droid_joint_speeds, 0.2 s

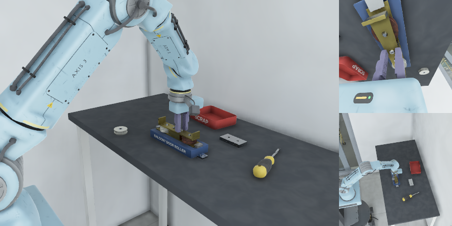R joints 15 36 31 99 -39 60 -76, 576 63 64, 0 1 -100, -100 6 0, 17. Torso joints 432. Base. Camera 9 -577 412, 60 73 -33, 77 -63 1

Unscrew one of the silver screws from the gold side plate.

[-0.37, -0.08, -0.49, -0.03, 0.39, -0.08, 1.82, 0.77, 0.000, 0.000, 0.000, 0.00]
